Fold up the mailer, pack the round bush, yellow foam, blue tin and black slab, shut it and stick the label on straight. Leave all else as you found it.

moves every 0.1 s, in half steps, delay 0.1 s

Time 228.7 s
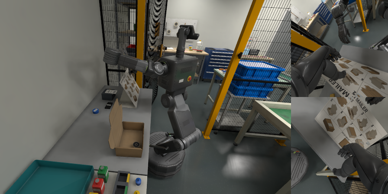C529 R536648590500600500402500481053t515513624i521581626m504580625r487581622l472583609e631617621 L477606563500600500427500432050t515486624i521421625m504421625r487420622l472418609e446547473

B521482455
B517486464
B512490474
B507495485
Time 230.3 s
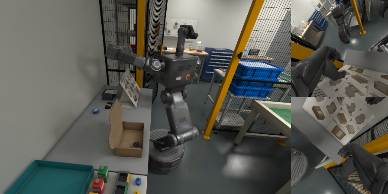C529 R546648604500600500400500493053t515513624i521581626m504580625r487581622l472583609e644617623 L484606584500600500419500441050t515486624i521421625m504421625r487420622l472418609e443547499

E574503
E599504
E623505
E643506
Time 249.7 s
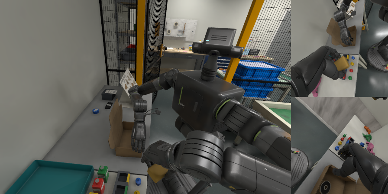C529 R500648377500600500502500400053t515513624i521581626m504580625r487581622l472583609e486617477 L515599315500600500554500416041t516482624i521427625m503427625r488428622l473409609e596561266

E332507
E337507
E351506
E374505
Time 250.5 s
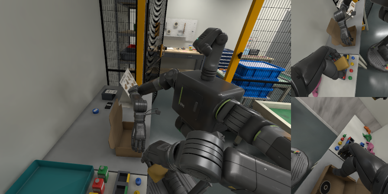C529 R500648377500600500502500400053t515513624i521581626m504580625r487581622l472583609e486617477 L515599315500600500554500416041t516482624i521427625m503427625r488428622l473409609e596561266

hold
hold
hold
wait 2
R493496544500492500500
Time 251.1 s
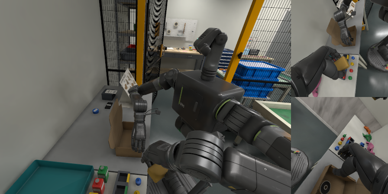C529 R500648377500600500502500400053t515513624i521581626m504580625r487581622l472583609e486617477 L515599315500600500554500416041t516482624i521427625m503427625r488428622l473409609e596561266

R483496588500484500500 L499502508500502500500
R478494617500480500500 L489518544500508500500
R478494619500482500500 L477538585500518500500
R478494617500482500500 L470550606498522500500
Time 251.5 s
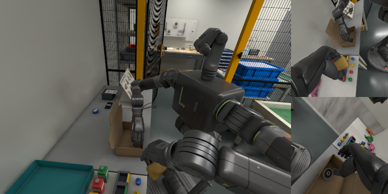C529 R497647396500600500513500401053t515513624i521581626m504580625r487581622l472583609e491606497 L513603322500600500550500413041t516482624i521427625m503427625r487428622l473409609e591560266

R478496617500484500500 L468554608500524500500e401488514
R480498615502488498500 L468552608500524500500e398488518
R481498614502492500500 L470554608500524502500e391494527
R483498614 L470554608500524502500t499488498m500502500e386502536
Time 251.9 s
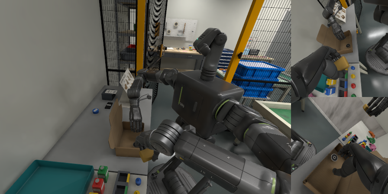C529 R493646416500600500521500402053t515513624i521581626m504580625r487581622l472583609e500593512 L508612341501600500537499407041t516482624i521427625m503427625r487428622l473409609e576559268

R486498616500498500500 L470554608500524502500e385508544
R486498616 L470552608502522502500e389514552
R486500616 L468554608502522502500e388522562
R485500614 L468554606500520500500e393524569
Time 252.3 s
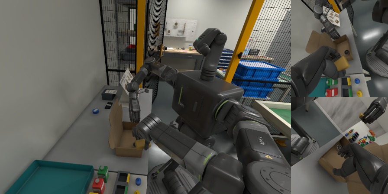C529 R490646438500600499522499402053t515513624i521581626m504580625r487581622l472583609e514573523 L502623362500600500522500402041t516482624i521427625m503427625r487428622l473409609e554560276

R485500612 L468554604500520502500e399526579
R481500612502504500500 L470556604500518502500e408534583
R475496609502510500500 L470552604502516502500e418534586
R465498599502518500500 L472554604500514502500
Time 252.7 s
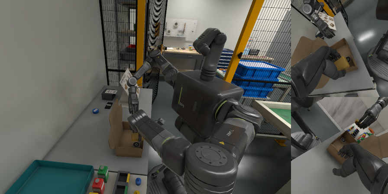C529 R486646460500600500520500402053t515513624i521581626m504580625r487581622l472583609e526558526 L496634383500600500509500400041t516482624i521427625m503427625r487428622l473409609e534565291

R454498584500528500500 L470554604500514502500
R446498569500536500500 L470554604500514502500
R448498555502536500500 L471550598502512500500e451548601
R465498532502524500500 L482534566502508502500
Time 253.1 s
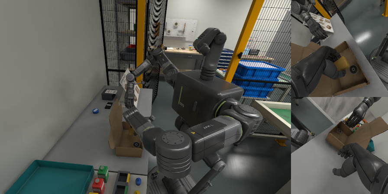C529 R477646477500600499501499400053t515513624i521581626m504580625r487581622l472583609e531554527 L490645403500600499499499400041t516482624i521427625m503427625r487428622l473409609e520574309

L492514526500504502500
R500498498
L501496494
Lt498488498
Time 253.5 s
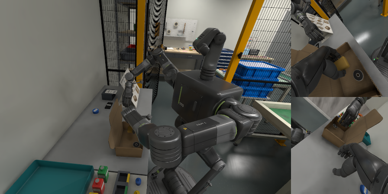C529 R474646480500600500493500400053t515513624i521581626m504580625r487581622l472583609e531554527 L488648409500600500496500400041t516482624i521427625m503427625r487428622l473409609e517578318

hold
R500500500500502500500
R501498496 L500500498
hold
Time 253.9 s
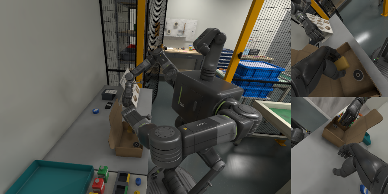C529 R474646480500600500493500400053t515513624i521581626m504580625r487581622l472583609e531554527 L488648409500600500496500400041t515482624i521427625m503426625r487428622l473409609e517577318

L501500496
R500498498
hold
hold
R472500500500516500500t500495500i500505500m500506500r500506500l500506500 L473512498
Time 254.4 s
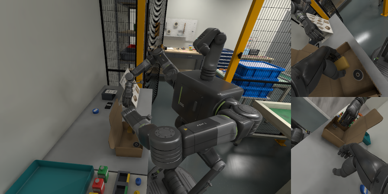C529 R474646479500600500492500400053t515513624i521581626m504580625r487581622l472583609e531554527 L488648409500600500496500400041t515482624i521427625m503426625r487428622l473409609e517578318

R441502501500532500500t500489500i500511500m500511500r500511500l500511498 L451526498
R421502500500542500500t500489500m500511500r500511500 L445546498e498566529
R417502497500544500500 L462558500e506580525
R416504491500544500500 L482574499e515594520
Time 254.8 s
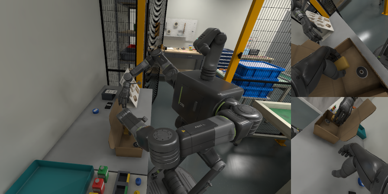C529 R463647480501600500473500404073t515503625i521591626m504591625r487592622l472593607e526558527 L480654409500600500496500400041t515482624i521427625m503426625r487428622l473409609e517589322

R413504485500544502500 L495578497e519590519
R414504483500544502500 L502570498e521578517
R414504483500544502500 L502552498e519560515
R419506486500544502500 L500538500e514544514
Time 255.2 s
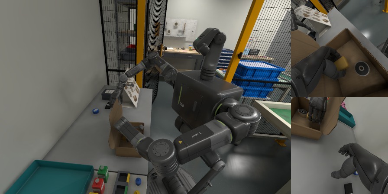C529 R448648478501600500449500414076t515501624i521591626m504592625r487593622l472594607e521563525 L478667409500600500496500400041t515482624i521427625m503426625r487428622l473409609e520601324

R426506491500544502500 L502528498e512532512
R433506498502544502500 L502518498
R441506501502542502500
R448508504500542502500
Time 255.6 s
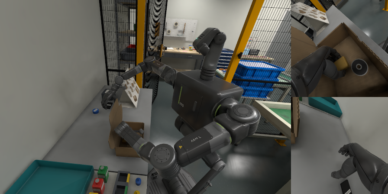C529 R433650477500600500426500433076t515501624i521591626m504592625r487593622l472594607e515572524 L478674409500600500496500400041t515482624i521427625m503426625r487428622l473409609e522608326

R451508508500544502500
R453508511500544500500
R456508515500544500500
R460508516500544502500
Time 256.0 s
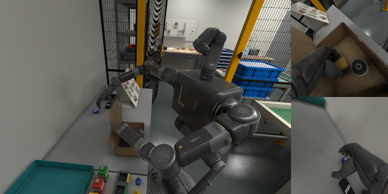C529 R423652478500600500410500457076t515501624i521591626m504592625r487593622l472594607e511579521 L478674409500600500496500400041t515482624i521427625m503426625r487428622l473409609e522608326

R460508516502544502500
R462508516502544500500
R462508516500544500500
R462508516500544502500
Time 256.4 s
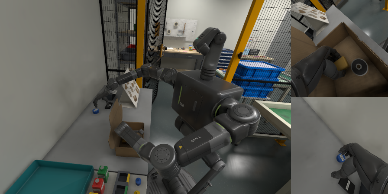C529 R415654482501600500401501485076t515501624i521591626m504592625r487593622l472594607e507585518 L478674409500600500496500400041t515482624i521427625m503426625r487428622l473409609e522608326

R462510516500544502500
R462510518500544502500
R462508518500544500500 Lt500488498m501502500r500503499
R462508518502544500500
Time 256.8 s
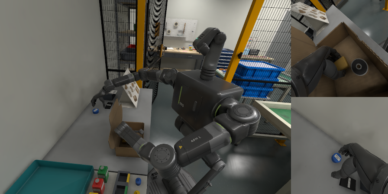C529 R407657485500600499401500514076t515501624i521592626m504592625r487593622l472594607e502592513 L478674409500600500496500400041t515482624i521427625m503426625r487428622l473409609e522608326

R460508516502544500500
R462508516502544502500
R466508515500540502500e463520455
R480504511500526502500
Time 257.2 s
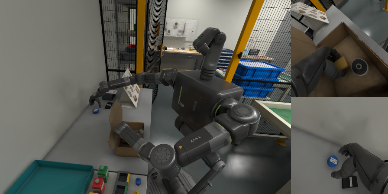C529 R399659489500600500410501543076t515501624i521592626m504592625r487593622l472594607e495599505 L478674409500600500496500400041t515482624i521427625m504426626r487428622l473409609e522608326

R493500505502512500500
hold
hold
R502496498
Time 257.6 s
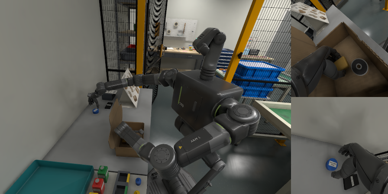C529 R396660491500600500416500553076t515501624i521592626m504592625r487593622l472594607e492600501 L478674409500600500496500400041t515482624i521427625m504426626r487428622l473409609e522608326

hold
hold
L504496499
hold
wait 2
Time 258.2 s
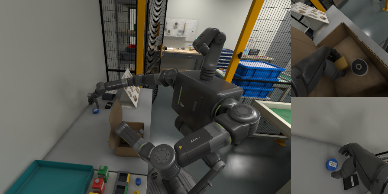C529 R396660490500600500415500553076t515501624i521592626m504592625r487593622l472594607e492600501 L478674409500600500496500400041t515482624i521427625m504426626r487428622l473409609e522608326

R504524499 Lt500491499i500505499r500502500
R504550499 L502500498t500497500i500502500m500501500r500501500
R506558497 Lt500501500i500499500m500499500r500499500
R504546499 L502496500t500501500i500498500m500498500r500499500l500499499
R504536499 L504478499t500501500i500498500m500497500r500498500l500498499
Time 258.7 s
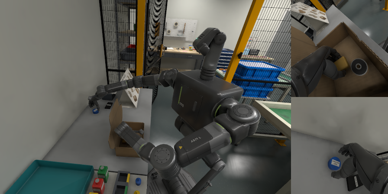C529 R396668490501600500415500553076t515501624i521592626m504592625r487593622l472594607e492603499 L478674409500600500496500400043t515484625i521426626m504426626r487427622l473409609e522609326

R504532499 L504460499t500502500i500497500m500497500r500497500l500497499
R504520499 L504466497t500504500i500495500m500494500r500493500l499494498
L502482498r500493500l499495498
Lt500502500l500499500
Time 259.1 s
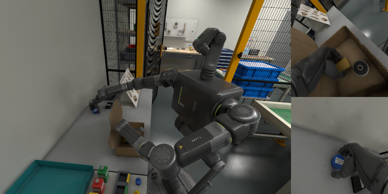C529 R396674490500600500415500553076t515501624i521592626m504592625r487593622l472594607e492606497 L478669409500600500496500400049t515486625i521422626m504422626r487423622l473408608e522606325

L502498500l500502501
Ll500503501
Ll500504501
Lt500499500m500501500l500504501
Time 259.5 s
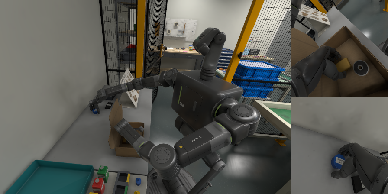C529 R396675490500600500415500553076t515501624i521592626m504592625r487593622l472594607e492606497 L478669409500600500496500400054t515488625i521420625m504419626r487418622l472409608e522606325

R504492497 Ll500504501
Ll500504500
Ll500504500
Ll500503500
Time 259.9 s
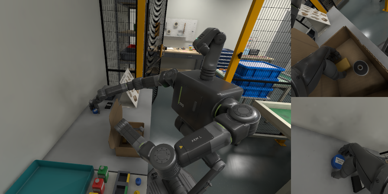C529 R396674490500600500415500553076t515501624i521592626m504592625r487593622l472594607e492606497 L479669409500600500496500400053t515487625i521420625m504419626r487418622l472414609e522606325

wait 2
Rt500505500i500497500m500495500r500496500l500489502 L510454500
L520414497e490454473
Rm500495500r500496500l500491501 L529390481500494500500e494438448
Rt500504500i500497500m500495500r500496500l500494500 L536402460500488500500e506442432
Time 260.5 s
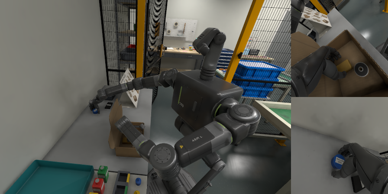C529 R396674490500600500415500553070t515504625i521589626m504589625r487590622l472585609e492606497 L480661409500600500496500400053t515487625i521420625m504419626r487418622l472416609e521602322

Rt500504500m500495500r500496500l500495500 L540424433500480500500e525454413
Rt500504500i500497500m500495500r500495500l500494500 L541446411502474500500e541462402
Rt500504500i500497500m500495500r500495500l500494500 L542468396502468498500e559474396
Rt500504500m500495500r500495500l500494500 L542478392500466498500
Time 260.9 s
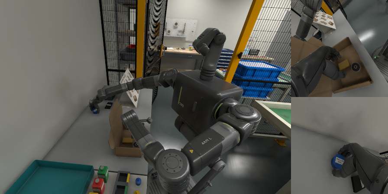C529 R396674490500600500415500553060t515509624i521586626m504582625r488584622l472577609e492606497 L488645395499600500511500401053t515487625i521420625m504419626r487418622l472416609e528591300

Rt500504500i500497500m500495500r500495500l500494500 L544482392500466498500
Rt500504500i500496500m500495500r500495500l500494500 L542482392500468500500
Rt500504500m499495500r500495500l501495500 L541482390500466500500
Rt500499500i500496500m499500500r500495500l501495500 L540482393500466500500e596476426
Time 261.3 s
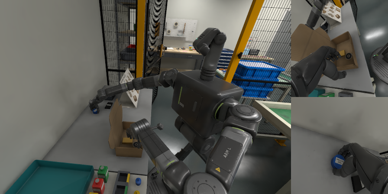C529 R396674490500600500415500553052t515512625i521582626m504577626r488578622l472569609e492606497 L496642374499600500533501406053t515487625i521420625m504419626r487418622l472416609e545589282

Rt500499500i500495500r500494500l500495500 L542482392500466498500
Ri500495500r500494500l500495500 L539482399500470498500
Ri500494500r500494500l500495500 L528488433498480498500
Ri500493500r500494500l500495500 L511494470
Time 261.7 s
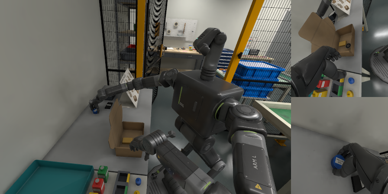C529 R396674490500600500415500553051t515511625i521577626m504578626r488572622l472564609e492606497 L502639356500600501551501414053t515487625i521420625m504419626r487418622l472416609e560585273

Rt500507499i500496499m500498499r500501500l500510500
Rt501520498i499493498m501495499
Rt502531494i499488497m501492498
Rt502530493i499484496
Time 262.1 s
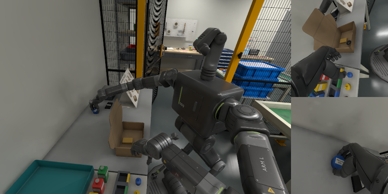C529 R396674490500600500415500553047t515514624i521575625m504577625r488570622l472571609e492606497 L503638353500600500554500416053t515487625i521420625m504419626r487418622l472416609e564584271

R502490500t502530493i499481496m500489498r500499500
R502468500r500498500l500498500 L504498499
R504442499500498500500
R513424494500488500500m501489497
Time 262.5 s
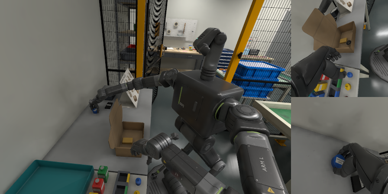C529 R396671490500600500415500553046t515515624i521576626m503577626r488570622l472571609e492604499 L503638353500600500554499416053t515487625i521420625m504419626r487418622l472416609e564584271

R525422490500476500500
R536438484500466500500
R540456482498460500500
R539474480498458500500
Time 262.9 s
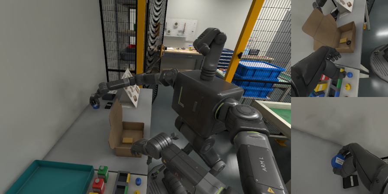C529 R400659489500600501409500542046t515515624i521576626m504577625r487569622l472570609e496599506 L503638353500600500554499416053t515487625i521420625m504419626r487418622l472416609e564584271

R540480482500458500500
R540484482500458500500
R542484481500458500500
R542486481500458498500
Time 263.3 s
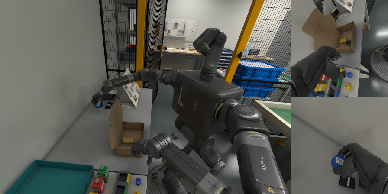C529 R407655485500600501401499515046t515515624i521576626m504577625r487569622l472570609e502592514 L504638353500600500554499416053t515487625i521420625m504419626r487418622l472416609e564584271

R542488481500458498500
R540488482498458500500
R539488480498458500500
R542486481500458500500
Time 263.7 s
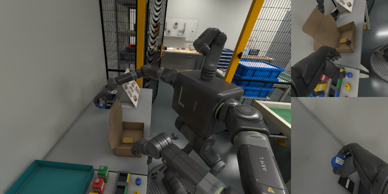C529 R415653482500600500401500486046t515515624i521576626m504577625r487569622l472570609e507585519 L504638353500600500554500416053t515487625i521420625m504419626r487418622l472416609e564584271

R542486481500458500500
R544488485500458500500
R546490485500458498500
R548488486500458498500
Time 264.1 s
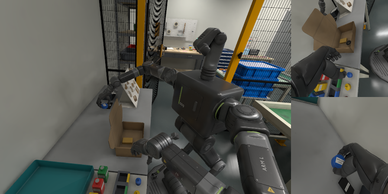C529 R423651478499600500409500459046t515515624i521576626m504577625r487569622l472570609e511579522 L504638353500600500554499416053t515487625i521420625m504419626r487418622l472416609e564584271

R551488488500458500500
R553488492500458500500
R558488495500456500500
R567488500500456498500
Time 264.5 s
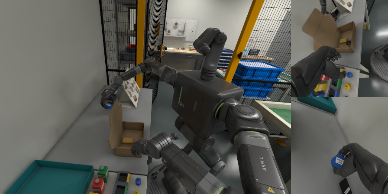C529 R433649476500600500426500433046t515515624i521576626m504577625r487569622l472570609e515570524 L504638353500600499554499416053t515487625i521420625m504419626r487418622l472416609e564584271

R574490505500458498500
R582488509500458500500e536460511
R587490513500458500500e540462510
R589490510500458500500
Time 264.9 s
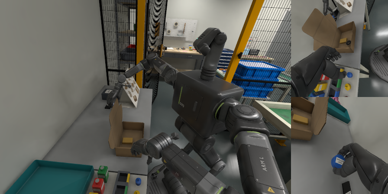C529 R448647478499600500448500415046t515515624i521576626m504577625r487569622l472570609e522561526 L504638353500600500554500416053t515487625i521420625m504419626r487418622l472416609e564584271

R590492508500458498500
R587492501500456498500
R588494494500456498500
R584496481500458498500
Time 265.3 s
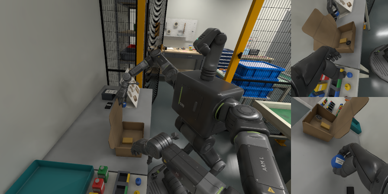C529 R463646479500600500470500404046t515515624i521576626m504577625r487569622l472570609e528557527 L504638353500600500554500416053t515487625i521420625m504419626r487418622l472416609e564584271

R582496467500458498500
R576496445500458500500
R571498424500460500500
R560498406500470500500
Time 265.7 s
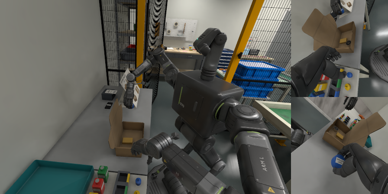C529 R479646473500600500498500400046t515515624i521576626m504577625r487569622l472570609e531554527 L504638353500600499554499416053t515487625i521420625m504419626r487418622l472416609e564584271

R545500390500480498500
R532500382
R521502377500500500500
R515502376500506500500
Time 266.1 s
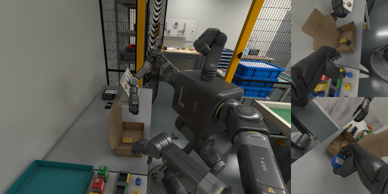C529 R489646454500600500514500401046t515515624i521576626m504577625r487569622l472570609e525558526 L504638353500600499554499416053t515487625i521420625m504419626r487418622l472416609e564584271

R513502375498508500500
R511500377498510500500
R510500383498510500500
R506498420
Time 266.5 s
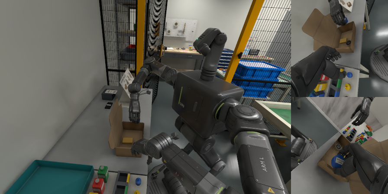C529 R491647428500600500509500400046t515515624i521576626m504577625r487569622l472570609e509582520 L504638353500600499554499416053t515487625i521420625m504419626r487418622l472416609e563584271

R503498465
R499498494500502502500
R502498502
hold
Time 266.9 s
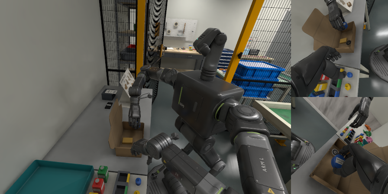C529 R492647420500600500507500400046t515515624i521576626m504577625r487569622l472570609e507587518 L504638353500600500554500416053t515487625i521420625m504419626r487418622l472416609e564584271

hold
R506532501500508500500
R510564502500516500500
R512588502500516498500
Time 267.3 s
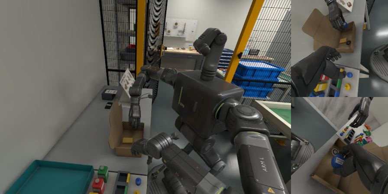C529 R492649421499600500505500400046t515515624i521576626m504577625r487569622l472570609e507587518 L504638353500600500554500416053t515487625i521420625m504419626r487418622l472416609e564584271

R506588501500510500500
R504576499500506500500
R502560500
R500544498
